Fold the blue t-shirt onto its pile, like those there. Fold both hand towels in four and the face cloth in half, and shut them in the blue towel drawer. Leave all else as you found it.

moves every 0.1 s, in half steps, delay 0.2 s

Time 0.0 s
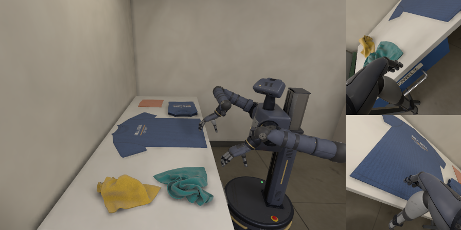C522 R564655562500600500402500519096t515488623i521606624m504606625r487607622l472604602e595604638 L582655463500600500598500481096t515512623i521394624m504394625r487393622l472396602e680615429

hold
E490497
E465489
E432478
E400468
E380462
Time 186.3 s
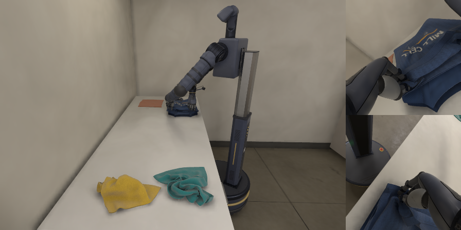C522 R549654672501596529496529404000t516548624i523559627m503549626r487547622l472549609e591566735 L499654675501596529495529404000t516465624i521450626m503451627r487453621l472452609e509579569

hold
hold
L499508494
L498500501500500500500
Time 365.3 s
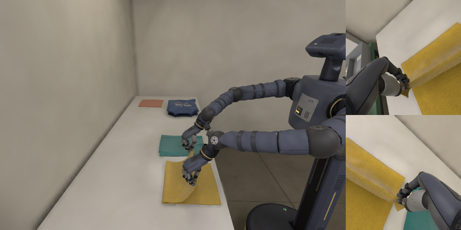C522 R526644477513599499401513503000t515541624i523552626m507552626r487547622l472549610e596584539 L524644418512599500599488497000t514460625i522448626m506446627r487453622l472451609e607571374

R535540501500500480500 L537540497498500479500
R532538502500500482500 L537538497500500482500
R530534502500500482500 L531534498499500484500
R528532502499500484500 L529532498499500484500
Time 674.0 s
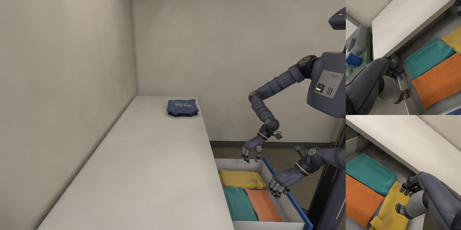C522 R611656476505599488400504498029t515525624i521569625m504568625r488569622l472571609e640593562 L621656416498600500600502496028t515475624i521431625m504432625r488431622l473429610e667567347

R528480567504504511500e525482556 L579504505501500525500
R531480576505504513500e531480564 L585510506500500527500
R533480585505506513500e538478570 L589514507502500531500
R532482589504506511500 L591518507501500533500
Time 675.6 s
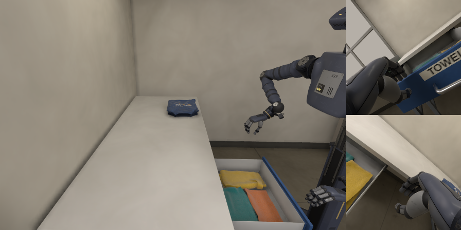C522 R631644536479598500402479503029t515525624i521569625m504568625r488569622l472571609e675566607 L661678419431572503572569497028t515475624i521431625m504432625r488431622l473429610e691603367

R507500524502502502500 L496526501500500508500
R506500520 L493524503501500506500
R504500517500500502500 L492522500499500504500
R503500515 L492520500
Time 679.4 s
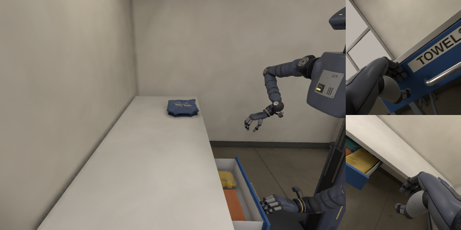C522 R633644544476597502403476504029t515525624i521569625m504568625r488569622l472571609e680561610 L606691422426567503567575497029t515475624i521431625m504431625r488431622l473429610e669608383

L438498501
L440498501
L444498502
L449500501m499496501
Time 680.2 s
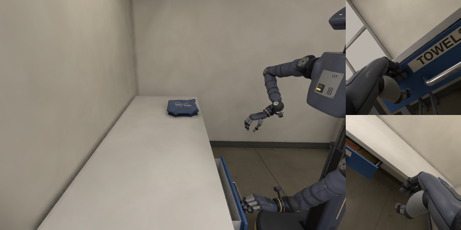C522 R633644544476597502403476504029t515525624i521569625m504568625r488569622l472571609e680561610 L584690423426567503567575497029t515475624i521431625m504431625r488431622l473429610e661608392

L467498499m500497501
L473498500
L475500501
L479500502
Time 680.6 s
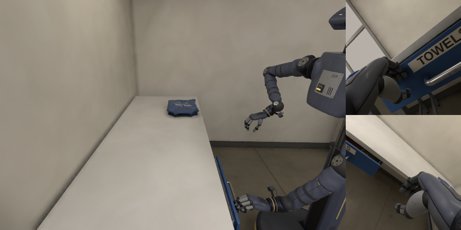C522 R633644544476597502403476504029t515525624i521569625m504568625r488569622l472571609e680561610 L577690423426567503567575497028t515475624i521431625m504431625r488431622l473429610e658608396

L484500501
L490500500
hold
Lm500498501
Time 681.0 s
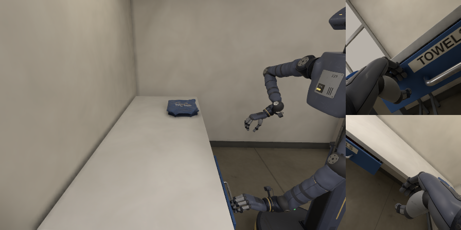C522 R633644544476597502403476504029t515525624i521569625m504568625r488569622l472571609e680561610 L574690423425567503567575497029t515475624i521431625m504431626r488431622l473429610e657608398

hold
L496500499
L492502500
L489502502
L487502503500498498500m501498500
L485502503
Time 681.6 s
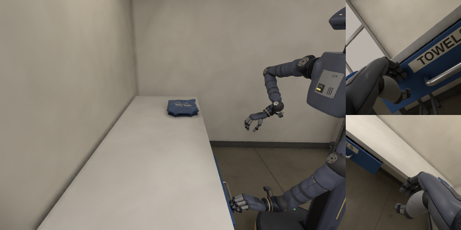C522 R633644544476597502403476504029t515525624i521569625m504568625r488569622l472571609e680561610 L573690423425566503566575497028t515475624i521431625m504431626r488431622l473429610e657608399

L485502501
L487500501
L489500502
L491500502
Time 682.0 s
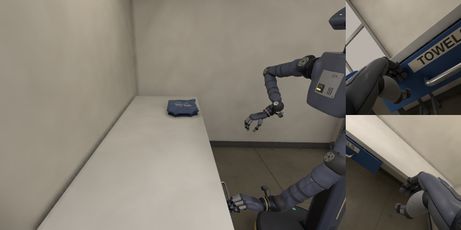C522 R633644544476597502403476504029t515525624i521569625m504568625r488569622l472571609e680561610 L570690423426567502567574498028t515475624i521431625m505432625r488431622l473429610e656609402

L492500500m499498500
L494500501m499499500
L494502501m499501499
L494502499m500502500
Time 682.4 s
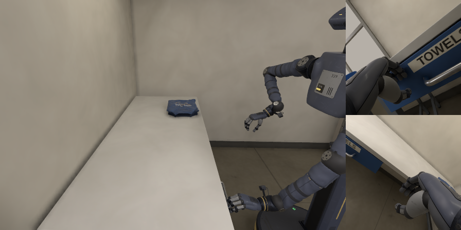C522 R633644544476597502403476504029t515525624i521569625m504568625r488569622l472571609e680561610 L568690423426567502567574498029t515475624i521431625m504430626r488431622l473429610e655609404

L494500499
L494500501
L494500501
L494500501
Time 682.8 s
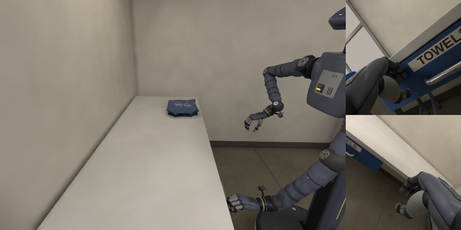C522 R633644544476597502403476504029t515525624i521569625m504568625r488569622l472571609e680561610 L567690423426567502567574498028t515475624i521431625m504431625r488431622l473429610e655609406

L492500500
L490500500m500498500
L488500499
L486500499m500495501
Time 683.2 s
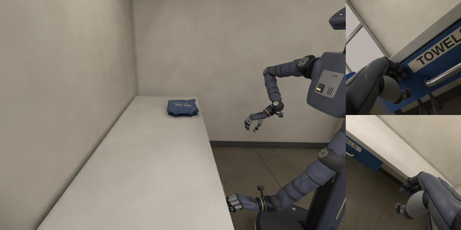C522 R633644544476597502403476504029t515525624i521569625m504568625r488569622l472571609e680561610 L566690423426567502567574498027t515475624i521431625m504435625r488431622l473429610e655609408

L498502500m500493502
Lm500492503
Lm500492503
hold
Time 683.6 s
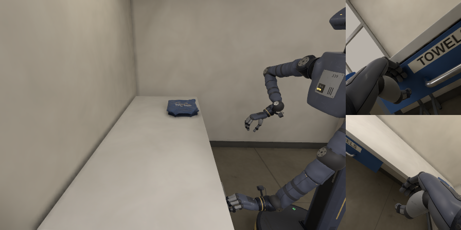C522 R633644544476597502403476504029t515525624i521569625m504568625r488569622l472571609e680561610 L566690423425567502567575498027t515475624i521432625m504434624r488431622l473429610e655609408

Lm500493502
hold
Rt500494500i500506500m500507500r500506500l500507500 L500500500t500506500i500494500m500486501r500494500l499494500
Rt500485500i500515500m500515500r500513500l500515500 L515498499500502498500t500515500i500486500m500476500r500487500l500487500
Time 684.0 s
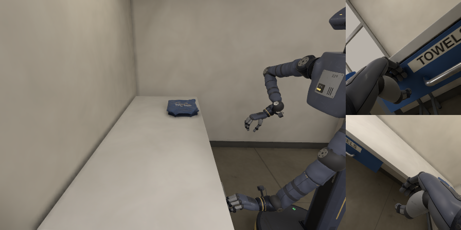C522 R633644544476597502403476504029t515525624i521569625m504568625r488569622l472571609e680561610 L566691423426567502567574498028t515475624i521431625m504433625r488431622l473429610e655609408

R500500500t500478500i500522500m500520500r500518501l500521499 L531494498t500522500i500479500m500466498r500482501l500480499
R502498498t500480500i500519500m500520500r500517500l500517497 L546490496498502498500t500520500i500480500m500467496r500482501l500482497
R504498499r500514500 L560486495499502496500t500513500m500476496r500486500
R504498501m500506500r500508499l500504499 L571482495500502492500i500495500m500498500l500496498
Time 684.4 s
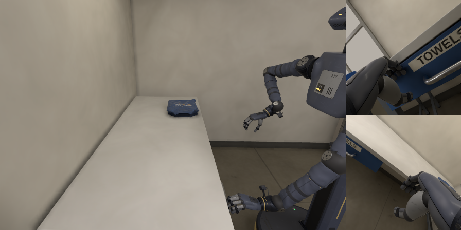C522 R633644544476597502403476504063t515508625i521587626m504585625r488584622l472589609e680561610 L571690424426567503567574498067t515492625i521414625m504406625r488416622l472411609e657608397

R504498501 L577478494500502492500m500511502r500497499
R504498499 L579472494500500490500m500514503
R506498499 L583468493501500488500e528470428
R506498499 L583462495501500486500e525464430
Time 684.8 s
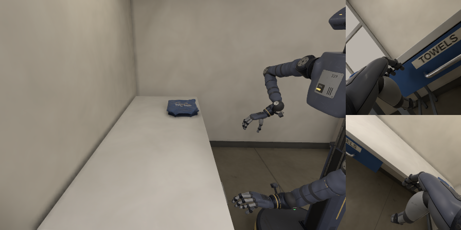C522 R634644544476597502403476504080t515499624i521594625m504594625r488595622l472596607e681560610 L586686422430571502571570496083t515501625i521406625m504400624r487405622l473408608e663603379

R504498499 L581458495499502484500e526462434
R504498499 L577454496499502484500m500501500e528460438
R504498501 L571454495499500484500e525460448
R504498501 L560460497499500484500
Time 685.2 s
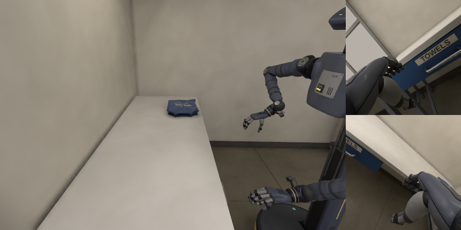C522 R635643543476597502403476504080t515499624i521594625m504594625r488595621l472596607e681560610 L604678421439579502579561496081t515501625i521406625m504405625r487405622l473408608e669595365

L546468498501500488500
R502500500 L525482499501500494500
hold
hold
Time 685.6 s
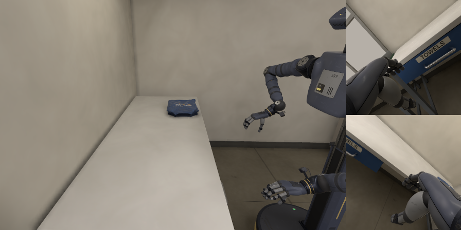C522 R636643543476597502403476504080t515499624i521594625m504594625r488595621l472596607e681560610 L617670420447585502585553496080t515501625i521406625m504406625r487405622l473408608e673589358

hold
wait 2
L498500500
hold
hold
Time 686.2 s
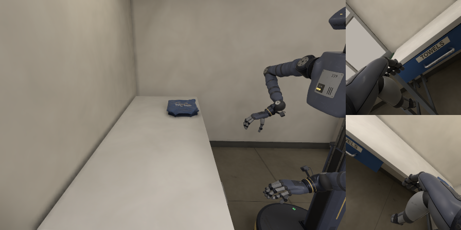C522 R636643544476597502403476504080t515499624i521594625m504594625r488595621l472596607e681560610 L617670420447585502585553496080t515501625i521406625m504406625r487405622l473408608e673589358

hold
hold
hold
hold
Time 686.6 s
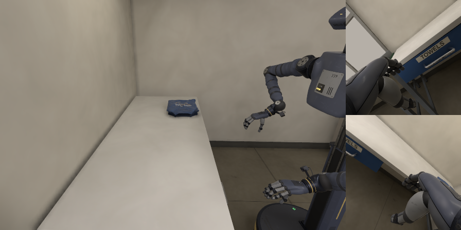C522 R636643544476597502403476504080t515499624i521594625m504594625r488595621l472596607e681560610 L616670420447585502585553497080t515501625i521406625m504406625r487405622l473408608e673589358

hold
hold
hold
hold
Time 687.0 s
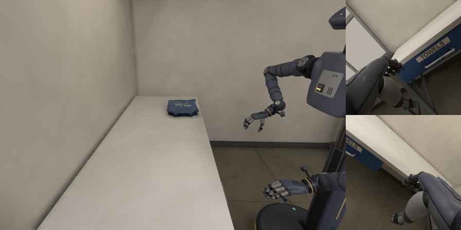C522 R636643544476597502403476504080t515499624i521594625m504594625r488595621l472596607e681560610 L616670420447585502585553497080t515501625i521406625m504406625r487405622l473408608e673589358

done
